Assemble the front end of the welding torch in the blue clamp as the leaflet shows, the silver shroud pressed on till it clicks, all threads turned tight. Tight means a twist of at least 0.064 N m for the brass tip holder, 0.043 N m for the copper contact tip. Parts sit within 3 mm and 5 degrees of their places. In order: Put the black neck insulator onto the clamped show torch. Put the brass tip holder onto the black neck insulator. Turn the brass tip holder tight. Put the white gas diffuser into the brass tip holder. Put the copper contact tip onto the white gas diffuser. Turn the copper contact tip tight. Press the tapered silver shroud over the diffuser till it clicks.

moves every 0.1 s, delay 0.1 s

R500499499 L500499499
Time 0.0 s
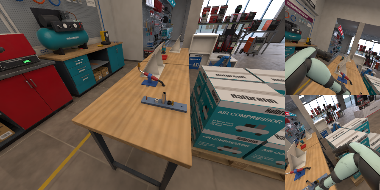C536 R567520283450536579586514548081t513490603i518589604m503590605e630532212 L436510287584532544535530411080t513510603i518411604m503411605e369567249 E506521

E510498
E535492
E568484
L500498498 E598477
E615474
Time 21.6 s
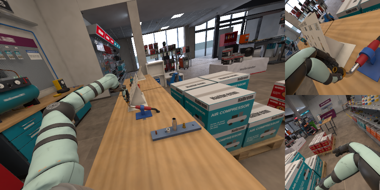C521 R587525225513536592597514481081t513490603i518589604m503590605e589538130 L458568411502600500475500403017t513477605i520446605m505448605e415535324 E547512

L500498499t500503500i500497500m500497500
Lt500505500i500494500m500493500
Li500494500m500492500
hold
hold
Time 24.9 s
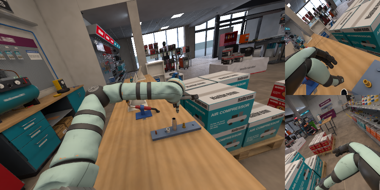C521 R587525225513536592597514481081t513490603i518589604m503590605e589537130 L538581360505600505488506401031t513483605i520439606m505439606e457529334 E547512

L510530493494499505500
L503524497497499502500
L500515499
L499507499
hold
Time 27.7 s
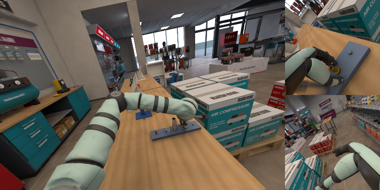C521 R587525225513536592597514481081t513490603i518589604m503590605e589538130 L541603358500600500489500401028t513482605i520441606m505441606e465538337 E547512

Lt500493500i500506500m500506500
Lt500493500i500505500m500505500
Lt500494498i499503499m500502499
Lt501489497i499505498m500504498
L498498500t500496499i500502500m500502500
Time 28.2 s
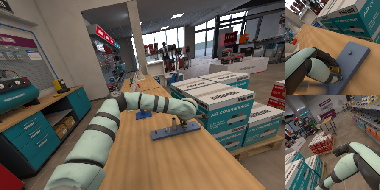C521 R587525225513536592597514481081t513490603i518589604m503590605e589538130 L541603359500600500489499401014t513474605i520448605m505448605e465538337 E547512

L498495500t500496500i500502500m500502500
L499490500t500492498i499505499m500504499
L499484499t501488496i499507498m499506497
L499480499t501491497i499505498m500504498
L499478499t501495499i499503499m500502499
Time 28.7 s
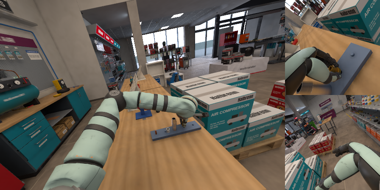C522 R586525225513536592597514481081t513490603i518589604m503590605e589537130 L540598358500600500489500401010t513472604i520449605m505449605e464536336 E547512

L500481499t501496499i499502499
L499488499
L499493500
Lt500496499
hold
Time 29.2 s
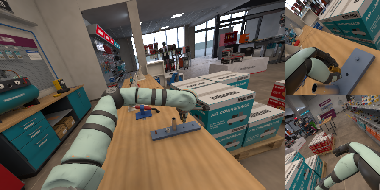C522 R586525225513536592597514481081t513490603i518589604m503590605e589537130 L541592358500600500489500401012t513473605i520448605m505449605e463534335 E547512

L499499499
L499497499500499500500t500495498
L497487499501496499500
L494476500502491498500i500503499
L487468500505488495500t501492498i499505499m500503499e494482494
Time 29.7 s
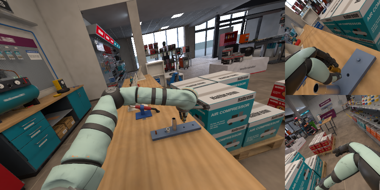C522 R586525225513536592597514481081t513490603i518589604m503590605e589537130 L540589358501600501494501400012t513473604i520449605m505449605e463531334 E547512

L481466500507486493500t501489497i499506498m500505498
L475468501508485491500t501487496i499506498
L470471504509486491500t501488497m499506498
L466473507509486492500t501490497m499505498
L462475509508485492500
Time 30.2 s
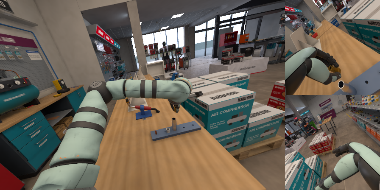C521 R587525225513536592597514481081t513490603i518589604m503590605e589538130 L528572361514598517521514403010t513472604i520449605m505449605e450523332 E547512

L457476512506484494500t501492498i499505499m500504498
L454478515504484497500t501493498i499504499
L454480518502485499500m500503499
L455482521501485499500t501494499
L455484524500484499500t501495499i499503499m500502499
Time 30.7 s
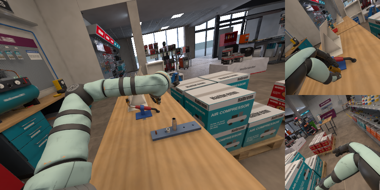C521 R587525225513536592597514481081t513490603i518589604m503590605e589538130 L505560370516594529548519415011t513473604i520449605m505449605e433524328 E547512

L455485525500484500500
L456486527500485500500t501496499i500502499m500501499
L457488530500485499500
L458490532500484499500
L459492533499484499500
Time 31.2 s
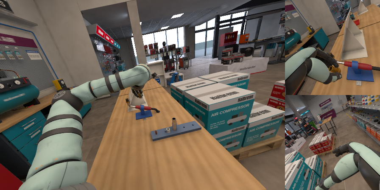C521 R587525225513536592597514481081t513490603i518589604m503590605e589538130 L479553387508594532574516434012t513473605i520449605m505449605e425527327 E547512

L463494534495484500500t500494498i499504499m500503499
L468496533491484500500t500493498
L474497529489485500500e528492508
L478499526488486500500t501492498i499505499m500504499
L482501523488486500500
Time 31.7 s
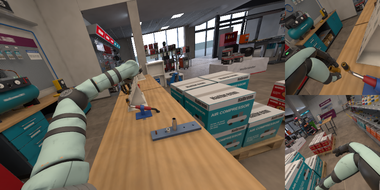C521 R587526225513536592597514481081t513490603i518589604m503590605e589538130 L464552403502598518589506454011t512473604i520449605m505449605e436525330 E547512

L486504519489486501500i499504499m500503499
L491507513492487501500t501494498
L495509509495487500500t501495499i499503499m500502499
L496512504497491500500t501496499
L499514499499496501500m500501499
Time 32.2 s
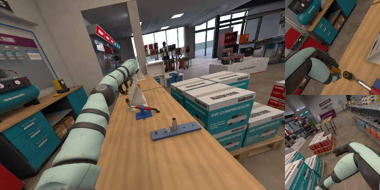C521 R587526225513536592597514481081t513490603i518589604m503590605e589538130 L459557411501600500597499477011t513473604i520449605m505449605e462532335 E547512

L499510498i500502499
Lm500501500
Lt500495499i500503499m500502500
Lt500493498i499504499m500503499
hold
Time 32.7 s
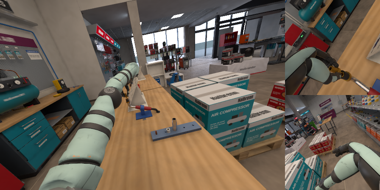C521 R587526225513536592597514481081t513490603i518589604m503590605e589538130 L458561411500600500598500479011t513473605i520449605m505449605e461533335 E547512

hold
L500500496t501494499
L500502495t501495499
L500502496m500502499
L500501497i500503499
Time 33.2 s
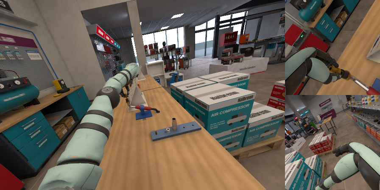C521 R587526225513536592597514481081t513490603i518589604m503590605e589538130 L459562411500600500598500479011t513473605i520449605m505449605e458532335 E547512

L500501498t501496499m500501500
L499501498
L499501498i499502499
L499501498t500497499
L500501497
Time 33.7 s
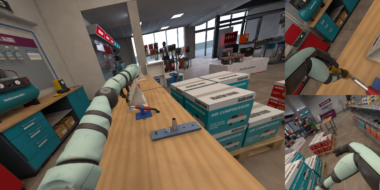C521 R587526225513536592597514481081t513490603i518589604m503590605e589538130 L459563411500600500598500479012t513473605i520449605m505449605e457533335 E547512

L500500497t500496499
Lt500495499i499503499m500502499
L499499498500501500500t501493498i499505499m500503499
L499499498500507500500t501492498
L500498498500515500500
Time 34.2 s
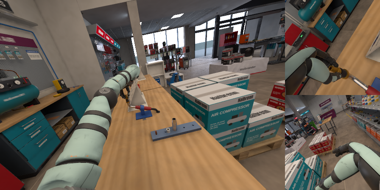C521 R587526225513536592597514481081t513490603i518589604m503590605e589538130 L459564411500600500597500477011t513473604i520449605m505449605e453532335 E547512

L499499498500530499500t500493498m500503499
L499499498499543499500t499494499
L499499498500548499500t499495499i499504499m500502499
L500499498500550499500t499496499
L500499497500550500500t499497499i500503499m500501499
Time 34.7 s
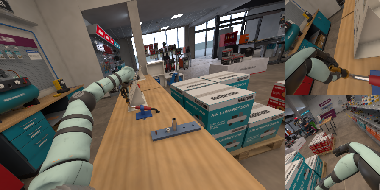C521 R587526225513536592597514481081t513490603i518589604m503590605e589538130 L459564410500600500560500420011t513472605i520448606m505449605e428532330 E547512

L500499497500550499500t499499499
L500499497500550499500
L500498498500550499500t500498499i499505498m500504499
L500498498500550499500t501494499i498507498m500506498
L500498497500549499500t501490497i498509497m500508497
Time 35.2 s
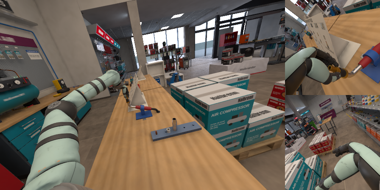C521 R587526225513536592597514481081t513490603i518589604m503590605e589538130 L459564410499600499469499405011t512472604i520448605m505447605e417535324 E547512

L499498497500549499500t501489497m500508497
L499498497500547499500t502491497m500507497
L500497497501529499500m500507498e526500513
L501498497501510499500t502492498i499507498
L500497497500502500500t502492498
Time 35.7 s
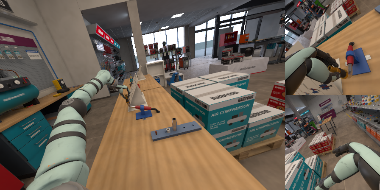C522 R587525225513536592597514481081t513490603i518589604m503590605e589538130 L458564409501600500414501450010t512472604i520449605m505448605e425535329 E547512

Li499505498m500506498
Lt503494498i499505498m500505498
L500498497t502496499i499504499m500504499
L500498497500498500500t501498500i500501500m500501500
L499499498500494500500t499500500i500499500m500499500
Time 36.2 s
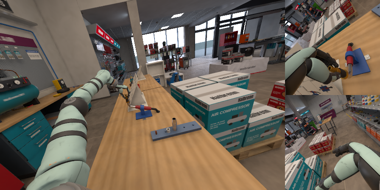C522 R587525225513536592597514481081t513490603i518589604m503590605e589538130 L458564410500600500414501449011t512472604i520449605m505447606e426535329 E547512

L499499498499477500500t500501500i500499500m500499500
L500499498499459500500t500502500i500498500m500498500
L500499498500452500500t500503500i500498500m500498500
L500499499500450500500t500504500i500496500m500497499
L500498499500450500500
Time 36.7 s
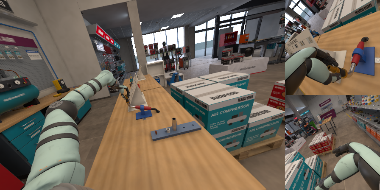C521 R587525225513536592597514481081t513490603i518589604m503590605e589538130 L459564410500600499459499409017t511475604i521445606m505443606e416534324 E547512

L500498499501450500500i500497500
L501498500501449500500i500499500
L501498500500449501500m500501500e533492514
L500498499500450501500t501501500i500501500
L500497499500450501500
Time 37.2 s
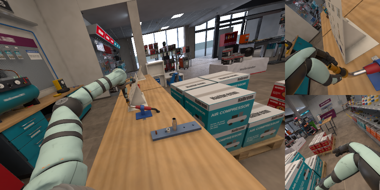C521 R587526225513536592597514481081t513490603i518589604m503590605e589538130 L459565410501600500558499419022t512477604i520443606m505442605e428532330 E547512

L500498499500450501500t501501500
L501498499500453501500
L501497498500471501500
L500498497500490501500
L498498497500498501500
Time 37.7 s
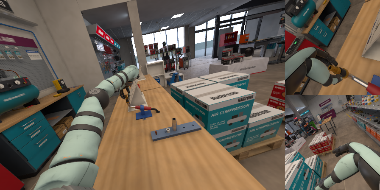C522 R587526225513536592597514481081t513490603i518589604m503590605e589538130 L459564410501600500595499469022t512478604i520443606m505443605e449531334 E547512

hold
Lt500498500i500504500m500502500
Lt500496500i500506500m500505500
Lt500496500
Lt500496500m500504500
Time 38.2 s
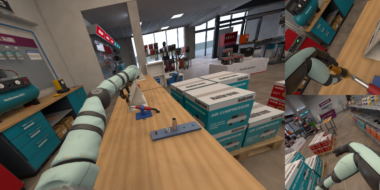C521 R587526225513536592597514481081t513490603i518589604m503590605e589538130 L459564410500600500595500470016t512476604i521447606m505446605e450532335 E547512

L500498498t501496499i499504499m500501499
Lt501490497i498507498m500503498
L500498498500503500500t501494498i499505498m500501499
L499498499500521500500t501493498i499507498m500503499e474495495
L499499498500541500500t501493498i499508498
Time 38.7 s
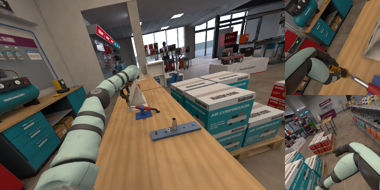C521 R587526225513536592597514481081t513490603i518589604m503590605e589538130 L459564410500600500586500449011t512472604i521448606m505449604e444531334 E547512

L499499497500549499500t502490497i498509498m500504499
L499498498500550499500t501489497i498510497m500504499
L500498499500550500500t501489496i498511496
L500498498500551500500m500504498
L500498498500551499500t501491497i498508497
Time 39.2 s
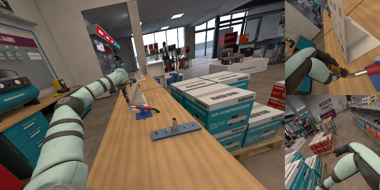C521 R587526225513536592597514481081t513490603i518589604m503590605e589538130 L459565410499600499508499400009t512471603i521448606m505449604e420534326 E547512

L500498498500550499500t502493498m500503499
L500498497500550499500i498509497
L500498497500550499500t502492498m500504499
L500498498500551499500m500505498
L501497498500547499500
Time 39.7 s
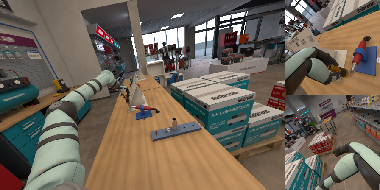C522 R587526225513536592597514481081t513490603i518589604m503590605e589538130 L458564410500600499424500435010t512471604i520448606m505449604e420535326 E547512

L501498497501529499500
L501498496501511500500
Lt503493498i499507498m500503499
Lt503494498
Lt503495499i499505499m500502499
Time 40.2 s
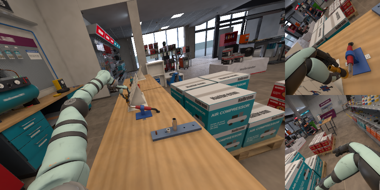C522 R587526225513536592597514481081t513490603i518589604m503590605e589538130 L458564410500600501413500450010t511472604i521448606m505449604e426536330 E547512

L500498497499498500500t501498500i499502500m500501500
L500498497499494500500t500501500i500499500m500500499
L500498497499477500500t500501500m500499500
L500499497499458500500t500502500i500498500m500498500
L500498497500450500500t500502500i500497500m500498500
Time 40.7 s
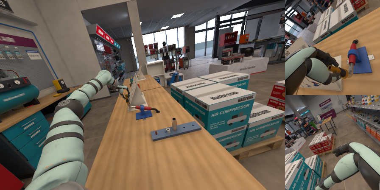C521 R587526225513536592597514481081t513490603i518589604m503590605e589538130 L459565410499600499436499424014t511473604i521446606m505446605e419535326 E547512

L500498498501449500500t500504500i500496500m500498500
L501499499501448500500t500503500i500497499m500498499
L501499499500448499500
L501498499500448500500m500499500e525493511
L500498499500447501500t501501500m500500501
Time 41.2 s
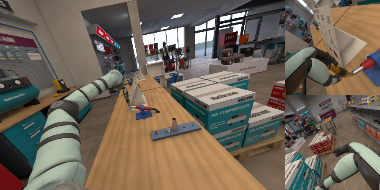C521 R587526225513536592597514481081t513490603i518589604m503590605e589538130 L459565410501600499527498404021t511477604i521443605m505443604e421533327 E547512

L500496499501447501500t502501500i499500500
L500498499501448501500
L500498499500450501500t501501500
L500498499500453502500
L500498499500468502500
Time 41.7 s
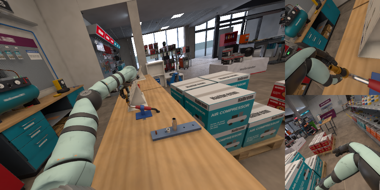C521 R587525225513536592597514481081t513490603i518589604m503590605e589538130 L459564410501600499594499466022t512478604i520442605m505443605e448532335 E547512

Lm501499500
hold
hold
hold
hold
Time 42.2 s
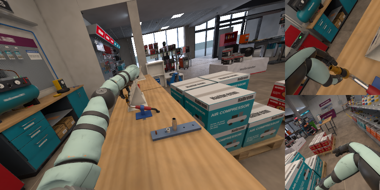C521 R587525225513536592597514481081t513490603i518589604m503590605e589538130 L459564410500600500597500476023t512478604i520442605m506443605e454533335 E547512

L501499498
L501499497
hold
hold
hold
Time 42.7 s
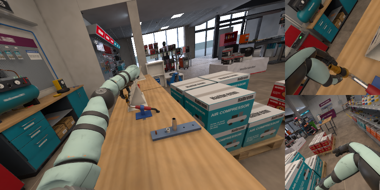C521 R587525225513536592597514481081t513490603i518589604m503590605e589538130 L459564410500600500597500476023t512478604i520442605m506442605e453533335 E547512

hold
Lt500497500i500504500m500504500
Lt500496500m500505500
Li500504500m500505500
Lt500497500i500499500m500504500
Lt501500500i500501500m500501500
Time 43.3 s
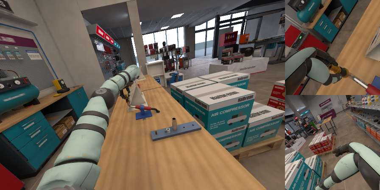C521 R587525225513536592597514481081t513490603i518589604m503590605e589538130 L459564410500600500597500476013t513473604i520446605m506448605e453533335 E547512

Lt501494498i500504499m499503498
Lt502486495i499509497m499507496
Lt502482493i499510497m499509496
L500498498500508500500t501485494m500507497
L499498498500528500500t502484494i498510497e460492493
L499498498500545499500t502484494i498511496m500507497
L499498498500551499500t502482493i498512496m499508497
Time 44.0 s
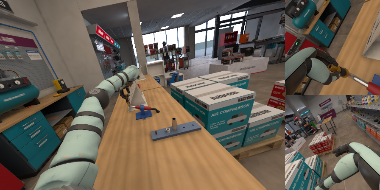C521 R587526225513536592597514481081t513490603i518589604m503590605e589538130 L459565410500600500581500441009t513470603i520446605m505450604e438531333 E547512

L500498498500552499500t502483494i498512496
L501498498500552499500t502485494m500506497
L501498498500552499500t502487495i498511497m501505498
L502498498500552499500t502489496i498509497m501504498
L502498498500552499500t502491497
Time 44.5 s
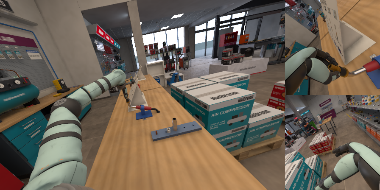C521 R587526225513536592597514481081t513490603i518589604m503590605e590538130 L459565410500600499506499400008t513469603i520445605m505451604e418534325 E547512

L502498498500552499500t502492498i498510497m500504499
L503498497500552499500
L503498497500552499500t502491497m500505498
L502498497500544500500
L503498496501524499500
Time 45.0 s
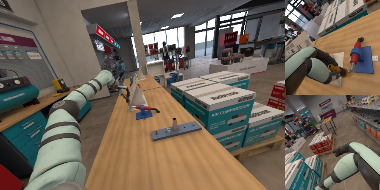C522 R587526225513536592597514481081t513490603i518589604m503590605e590538130 L459565410500600499421499439009t512470603i519447605m505450605e425536329 E547512

Lt503491497i499507498
Lm500504499
hold
Lt503494498i500504499m500503499
L502498496499499500500t501499500i500501500m500501500
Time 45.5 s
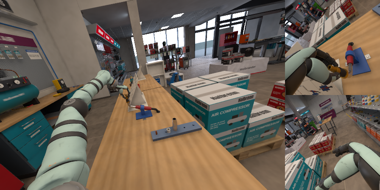C522 R587525224513536592597514481081t513490603i518589604m503590605e590538129 L459565410501600500414501449010t511471603i519447605m504450605e426536329 E547512

L502498496499490500500t500501500i500499500m500499500
L501498496499471501500t500501500i500498500
L501498496500455500500t501502500i500497500m500498499
L500498497500450500500t501502500i500497500m500499499
L500499498500449500500i500499500m500500499
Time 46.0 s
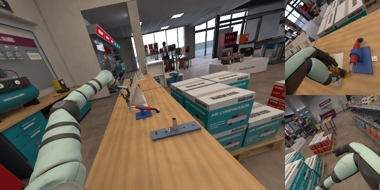C521 R587526225513536592597514481081t513490603i518589604m503590605e589538130 L459565410500600499448499415016t510474604i520445605m504445605e416535325 E547512

L501499499501448500500t500502500
L501498499501448500500t500501500m501502499
L501498499500448500500
L500498499500448500500e536494516
L500498499500448501500i499501500m500502499
